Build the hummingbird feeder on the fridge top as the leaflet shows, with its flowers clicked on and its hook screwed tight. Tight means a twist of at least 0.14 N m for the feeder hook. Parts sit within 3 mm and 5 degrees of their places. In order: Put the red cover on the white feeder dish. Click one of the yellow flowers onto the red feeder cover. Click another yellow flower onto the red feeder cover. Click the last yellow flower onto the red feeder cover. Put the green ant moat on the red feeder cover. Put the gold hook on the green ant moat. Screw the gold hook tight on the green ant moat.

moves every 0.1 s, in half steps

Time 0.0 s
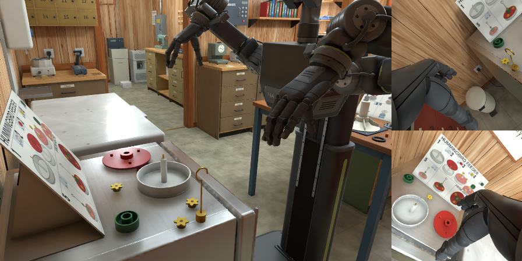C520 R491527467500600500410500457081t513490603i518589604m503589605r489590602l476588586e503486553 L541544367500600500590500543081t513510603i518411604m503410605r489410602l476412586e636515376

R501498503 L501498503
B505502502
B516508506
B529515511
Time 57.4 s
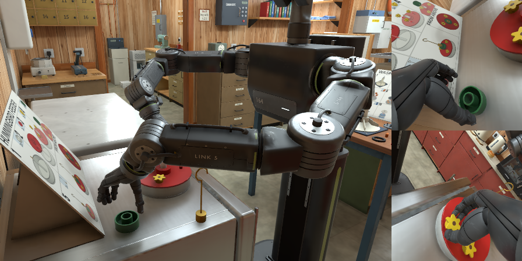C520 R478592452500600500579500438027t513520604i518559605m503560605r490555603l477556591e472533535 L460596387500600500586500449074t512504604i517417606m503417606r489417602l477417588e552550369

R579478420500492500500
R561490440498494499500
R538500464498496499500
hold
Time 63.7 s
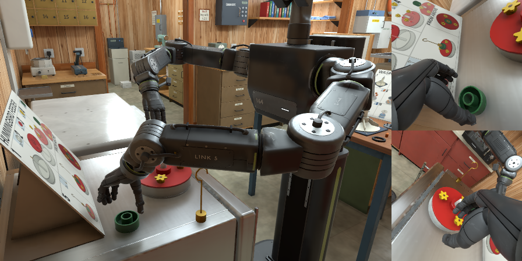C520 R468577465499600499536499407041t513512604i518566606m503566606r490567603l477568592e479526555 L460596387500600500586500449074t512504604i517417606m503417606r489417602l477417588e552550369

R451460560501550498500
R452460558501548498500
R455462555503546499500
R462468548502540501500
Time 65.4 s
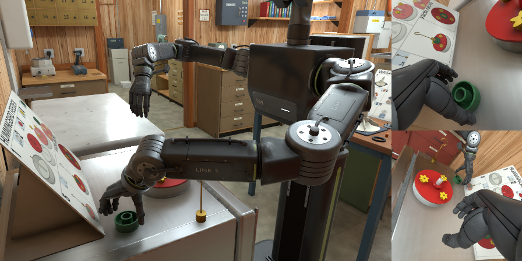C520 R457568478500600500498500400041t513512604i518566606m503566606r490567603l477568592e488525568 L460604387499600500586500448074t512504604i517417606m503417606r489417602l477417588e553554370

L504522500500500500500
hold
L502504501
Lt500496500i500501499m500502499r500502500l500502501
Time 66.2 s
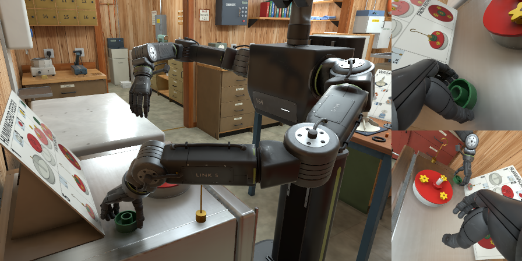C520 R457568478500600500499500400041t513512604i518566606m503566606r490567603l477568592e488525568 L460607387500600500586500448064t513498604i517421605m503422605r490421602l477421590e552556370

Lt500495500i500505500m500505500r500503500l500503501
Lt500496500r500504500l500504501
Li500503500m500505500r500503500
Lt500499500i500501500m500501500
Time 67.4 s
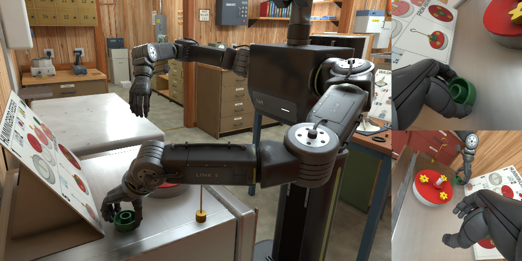C520 R457568478500600500499500400041t513512604i518566606m503566606r490567603l477568592e488525568 L460607387500600500586500448049t513490604i518428605m503428605r490433602l477432592e552556370

L503474502e497482496
L505448507
L512426527
L522418551
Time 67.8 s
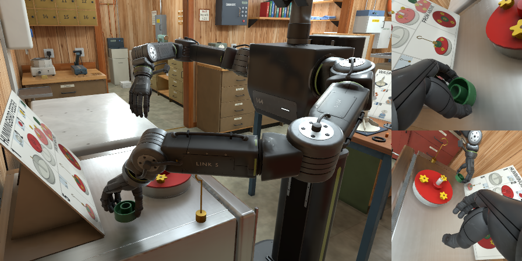C520 R457568478500600500499500400041t513512604i518566606m503566606r490567603l477568592e488525568 L460599389499600500586500448049t513490604i518429605m503428605r490433602l477432591e553552369

L530424578
L539436599
L541446612
L544450618
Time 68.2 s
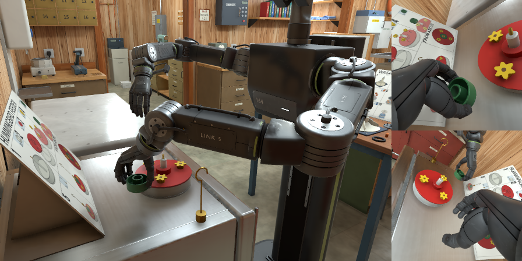C520 R457568478500600500499500400041t513512604i518566606m503566606r490567603l477568592e488525568 L466589404499600499586500449049t513490604i518429605m503428605r490433602l477432591e555548366

L545452621e486476504
L545454621
L544456618
L543460611
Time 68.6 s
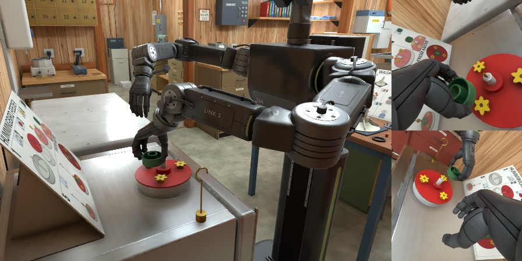C520 R457568478500600500499500400041t513512604i518566606m503566606r490567603l477568592e488525568 L472582423499600500586500449049t513490604i518429605m503428605r490433602l477432591e553545367

L536472591
L528486568
L516498541
L509500521
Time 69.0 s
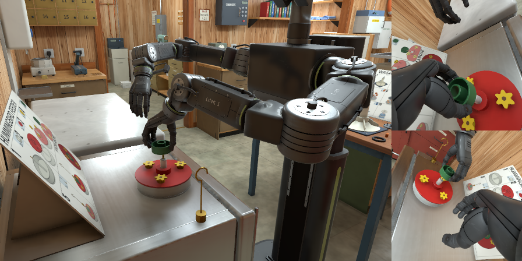C520 R457568478500600500499500400041t513512604i518566606m503566606r490567603l477568592e488525568 L476579433499600500586500449049t513490604i518429605m503428605r490433602l477432591e550543369

hold
hold
hold
L505514498499500502500
L508530498498500503500
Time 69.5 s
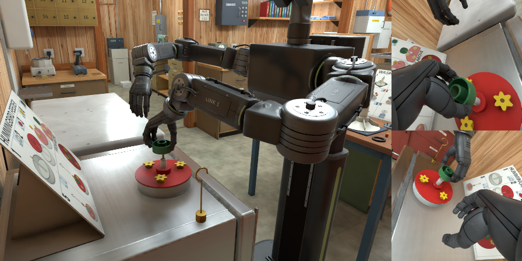C520 R457568478500600500499500400041t513512604i518566606m503566606r490567603l477568592e488525568 L476580434499600500586500448049t513490604i518429605m503428605r490433602l477432591e549544370

L508542498
L505544498
L504546500
L504546500
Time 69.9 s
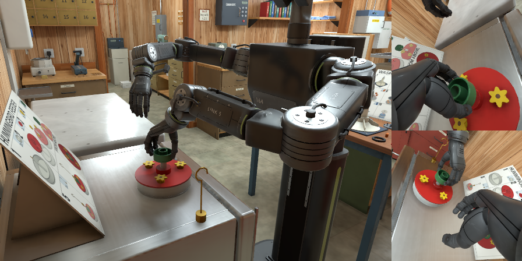C520 R457568478500600500498500400041t513512604i518566606m503566606r490567603l477568592e488525568 L477587434498600499586501448049t513490604i518429605m503428605r490433602l477432591e550548369

L503540499
L503532499t500486499i499507500m500506499
L503520499t500495500i500502500m500502500
Lt500501500i500499500m500499500r500499500
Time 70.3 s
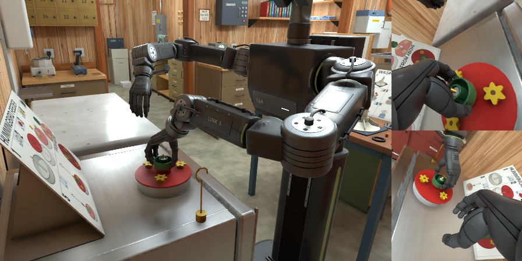C520 R457568478500600500498500400041t513512604i518566606m503566606r490567603l477568592e488525568 L477592434498600499586501448049t513490605i518428605m503428605r490433602l477432591e551551370

Lt500501500i500499500m500498500r500498500l500498500
Lt500502500i500498500m500498500r500497500l500497500
Lt500502500i500498500m500498500r500497500l500496500
Lt500506500i500495500m500495500r500493500l500494500
Li500497500m500497500r500493500l500495500
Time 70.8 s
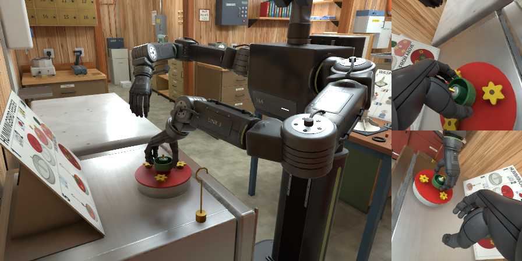C520 R457568478500600500498500400041t513512604i518566606m503566606r490567603l477568592e488525568 L477593434498600499586501448057t513494605i518425605m503424606r489428603l477426592e551551370

Lm500499500
Ll500497499
Lt500503500i500497500m500498500r500496500l500495498
Lt500506500i500495500m500495500r500494500l500494497
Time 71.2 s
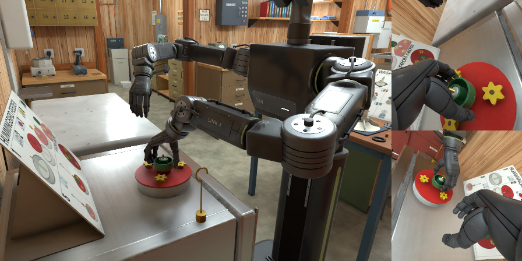C520 R457568478500600500499500400041t513512604i518566606m503566606r490567603l477568592e488525568 L477593434498600499586501448065t513500605i518421605m503422606r489421603l477420590e551551370

hold
hold
L503494499
L504472497e498478495
L508446490501500498500t500498500i500502500m500502500r500502500l499499500
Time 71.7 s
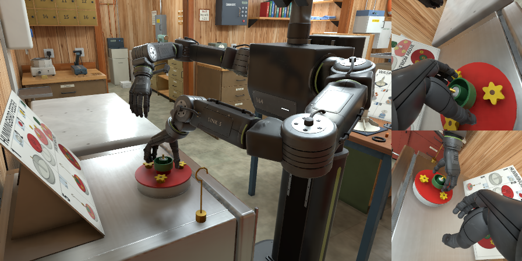C520 R457568478500600500499500400041t513512604i518566606m503566606r490567603l477568592e488525568 L477592434498600499586501448073t513504605i518418605m503418606r489418603l478420590e551550370

L518426464507500495500t500495501i499503501m500501500
L528418433514500492500t500498500i500502500m500501500r500501500l499501501
L540424403521500487500i500501500r500503500
L548436385528500483500t500494501i500503500m500502500r500505500l500503501
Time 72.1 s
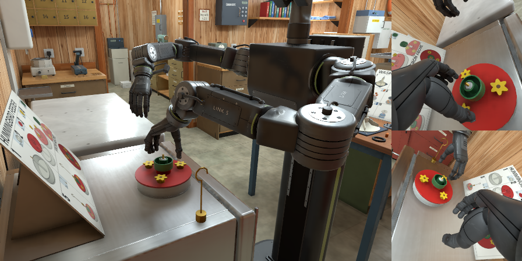C520 R457568478500600500499500400041t513512604i518566606m503566606r490567603l477568592e488525568 L480581426502600505586501449068t513501605i518421606m503419606r489420603l477421590e556544364

L550444372530500483500t500497500i500503500m500505500r500503500
L552448369530500483500i500504500r500504500l500504501
L553450367530502483500i500503500m500505500r500504500
L553454367531502481500t499499500i500504500m500505500r500504500l500504501
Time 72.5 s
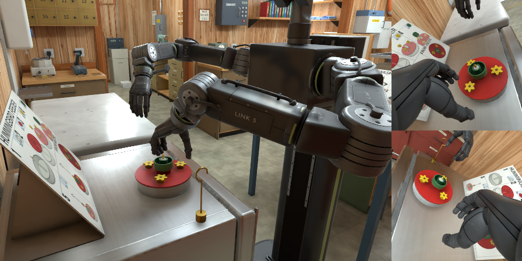C520 R457568478500600500498500400041t513512604i518566606m503566606r490567603l477568592e488525568 L488572407511597520586501449060t513498605i518425606m503424606r489425602l477425591e570543357

L556472371531502481500t500498500i500504500m500505500r500504500e559496480
L556500378531500481500i500504500m500505500r500503500l500502500e551488483
L550546411524500486500m500503500e545506489
L538590448517500491500t500498500e532524495
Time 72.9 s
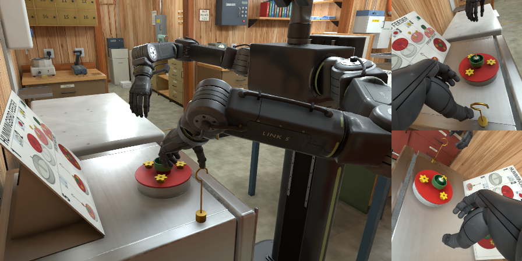C520 R457568478500600500498500400041t513512604i518566606m503566606r490567603l477568592e488525568 L496571388521591536586501449053t513496605i518430606m503430606r489429603l477428592e579542354

L528618483
L519628504t500498500
L515614511t500498500
L511592513
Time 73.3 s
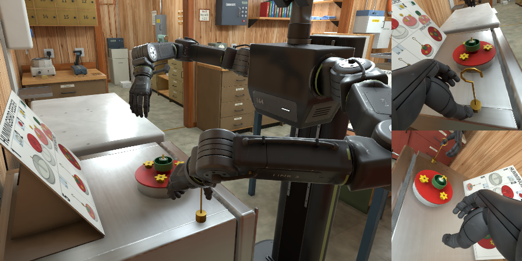C520 R457568478500600500498500400041t513512604i518566606m503566606r490567603l477568592e488525568 L499590387523589539586501448051t513494605i518430606m503430606r489429603l477428592e582549354

R503498502 L509558509t500497500
Lt500498500i500502500m500501500
Lt500493499i500505499m500503499
R502498501 Lt500501500i500499500m500500499
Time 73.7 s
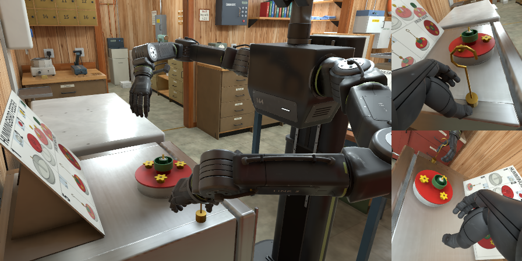C520 R457568478500600500499500400041t513512604i518566606m503566606r490567603l477568592e488525568 L500597388523589539586501448046t513490605i518432605m503431605r489429603l477428592e583552355

Lt500501500i500498500m500499500
hold
L503502502
L507516508
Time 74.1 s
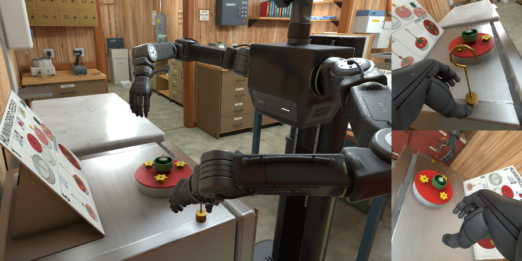C520 R457568478500600500499500400041t513512604i518566606m503566606r490567603l477568592e488525568 L500597388523589539586501448048t513491605i518430605m503430605r489429603l477428592e583552355

L509530517
L510538519501500498500
L510538519
L511534517
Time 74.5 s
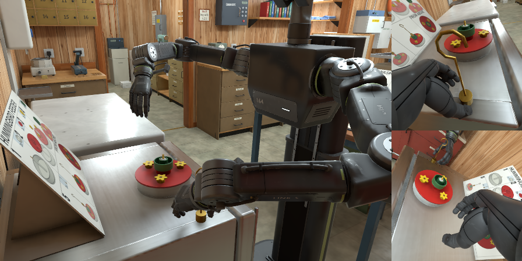C520 R457568478500600500498500400041t513512604i518566606m503566606r490567603l477568592e488525568 L502603391524589539586500448048t513491605i518430605m503430605r489429603l477428592e583555356

L510530515
L509520509
hold
hold
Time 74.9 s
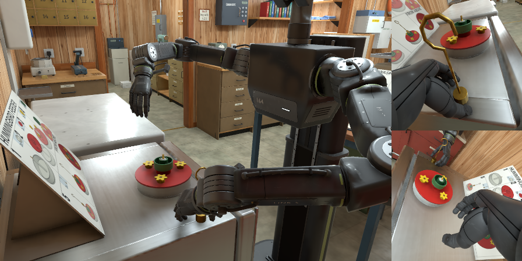C520 R457568478500600500499500400041t513512604i518566606m503566606r490567603l477568592e488525568 L503606392523589539586500448048t513491605i518430605m503430605r490429602l477428592e584556356

Lt500498500i500503500m500503500r500503500l500504500
Lt500496500i500505500m500505500r500505500l500506500
Li500505500m500505500
Lt500496500i500504500r500505500
Li500502500m500501500l500501500
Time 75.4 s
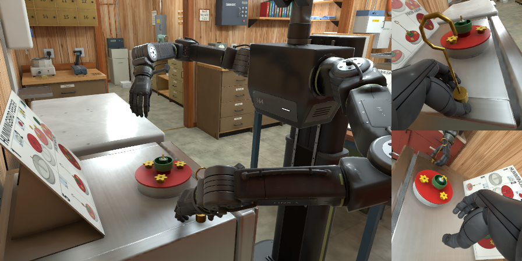C520 R457568478500600500498500400041t513512604i518566606m503566606r490567603l477568592e488525568 L503606392523589539586500448039t513487605i518436605m503436605r490433602l477434592e584556356

Lt500492499i500504500m500502500
Lt500490498i500506499m500504499r500507500l500506500
Lt501486497i500508499m500506499l500506500
Lt501488497i500508498m500506499
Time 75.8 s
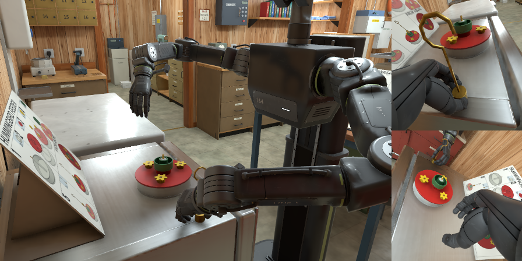C520 R457568478500600500499500400041t513512604i518566606m503566606r490567603l477568592e488525568 L503606392523589539586500448022t513476603i518442605m503441604r490440602l477439592e584556356

Lt501490498i500506499m500505500r499506500l500506500
L502500501t500496500r499506500
Lt500495499l500505500
Lt500493498i499506499m500503499r500502500
Lt501490497i499507498
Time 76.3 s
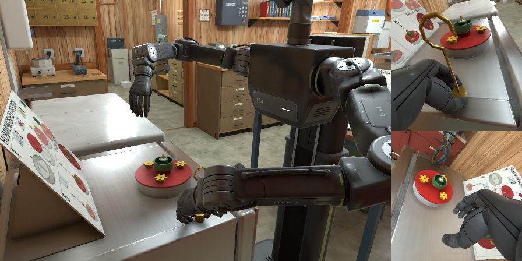C520 R457568478500600500498500400041t513512604i518566606m503566606r490567603l477568592e488525568 L503606392523589539586500448021t513476603i518443605m503443605r489446602l477445592e584556356

L502496501500498500500r500499501
L498474508498496499500t501489497i500509498m500504499r500501501l500501500
L491448520497492501500t501491498i500507499e495472493
L473430549495484502500t500494499i500506499m501503500r500503499
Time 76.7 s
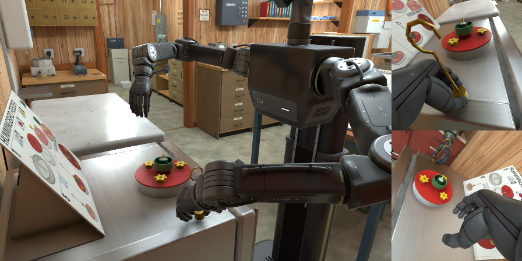C520 R457568478500600500499500400041t513512604i518566606m503566606r490567603l477568592e488525568 L502605393523589539586500449020t513476603i518443605m503443605r489446603l477446592e584555356

L456424579494474503500
L441428602492466502500t501491498
L433428612491460504500t502489497i500507498m500503499
L431430615491458504500t502488496
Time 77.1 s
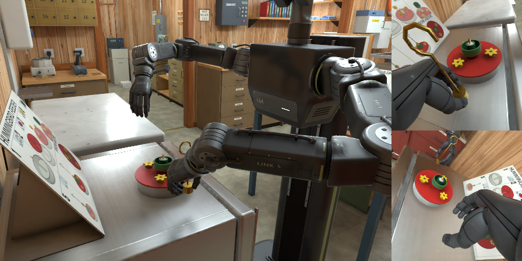C520 R457568478500600500498500400041t513512604i518566606m503566606r490567603l477568592e488525568 L494592406516591538593498464020t513476604i518444605m504443605r489448602l477447592e578550356

L432430618491458504500
L432432618493458505500t502487497i499509498m500505499r500502500l500502500
L434436614493460505500e396464543
L445452595493466505500
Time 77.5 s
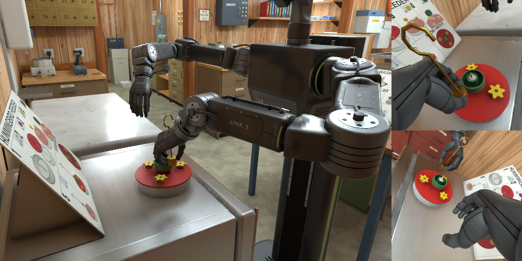C520 R457568478500600500499500400041t513512604i518566606m503566606r490567603l477568592e488525568 L484583422508593536599498483019t513475604i518443605m503444606r489449602l477448592e563545360

L458470575495474504500
L476486546496482503500
hold
L498496508499496502500
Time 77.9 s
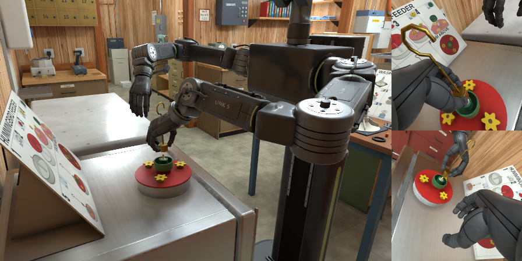C520 R457568478500600500499500400041t513512604i518566606m503566606r490567603l477568592e488525568 L476579434501594533600499498019t513476604i518444605m503444606r489450602l477448592e554542366

hold
hold
hold
L504508497496500503500
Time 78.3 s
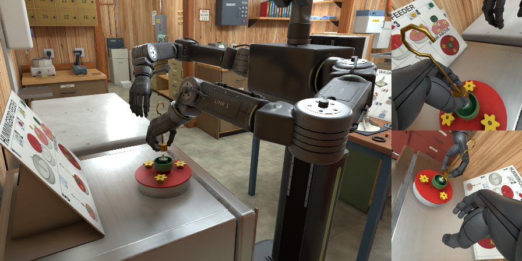C520 R457568478500600500499500400041t513512604i518566606m503566606r490567603l477568592e488525568 L476579434501594533600500498019t513476604i518444605m503444606r489450602l477448592e553542366

L505516496491502504500
L505522496491502504500
L504524497
L503524499
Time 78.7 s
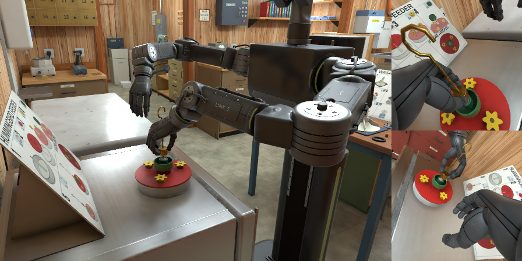C520 R457568478500600500498500400041t513512604i518566606m503566606r490567603l477568592e488525568 L476582434499596529600501497019t513476604i518444605m503444606r489450602l477448592e554543366

L503520499499502502500
L501514498499516502500
L501506498500532500500
L501502498500544500500
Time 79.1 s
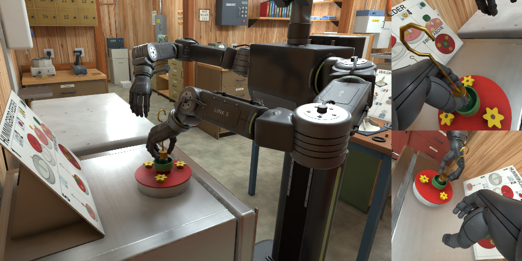C520 R457568478500600500499500400041t513512604i518566606m503566606r490567603l477568592e488525568 L476584434502596529599502487019t514476604i518444605m503444606r489450602l477448592e554544366

L501500498500550500500
L500500500502552501500t499487496m501505498
L500500500502554501500
L500500500502554501500
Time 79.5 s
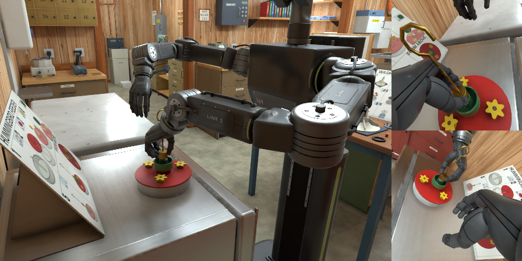C520 R457568478500600500498500400041t513512604i518566606m503566606r490567603l477568592e488525568 L476584434510596527592502460019t514476604i518444605m504444605r489450602l477448592e553544367

L500500500500554500500
L500500500500554500500
L502500501502552501500t499490497i500507498m500503499
L502500501502538501500t500497499i500502499m500501499
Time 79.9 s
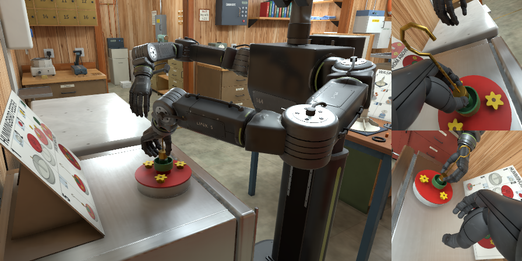C520 R457568478500600500498500400041t513512604i518566606m503566606r490567603l477568592e488525568 L476584433518596524577502436019t514476604i518444605m503444605r489450602l477448592e550546369

Lt500501500i500499500m500499500r500499500l500499500
L503500499t500501500i500498500m500498500r500498500l500498500
Lt500501500i500498500m500498500r500497500l500497500
Lt500502500i500498500m500497500r500497500l500497500
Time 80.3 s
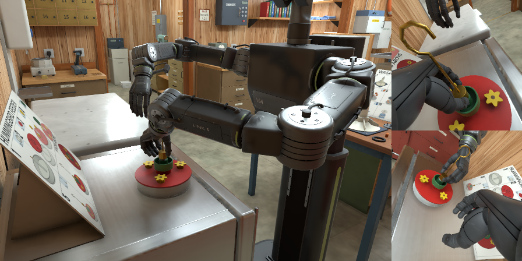C520 R457568478500600500499500400041t513512604i518566606m503566606r490567603l477568592e488525568 L476585433519596523573502431024t514478604i518441605m503442605r489448602l477446592e549547371

Lt499506500i500495500m500494500r500493500l500493500
L503498499i500496500m500495500r500490500l500490500
Lt499504500m500497500
Lt499502500r500495500
